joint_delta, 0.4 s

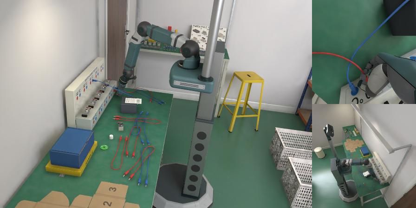R joints 19 74 93 -12 -135, 588 -219 832, 55 -64 -53, -5 61 -79, 0, tips 18 37 105, 20 51 107, 7 44 66. Torso joints 830. Base. Camera -49 1718 1824, 15 -87 -47, -97 -21 8

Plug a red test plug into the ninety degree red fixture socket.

R494508463529500500t502517491i503484489m500501497 B500500499
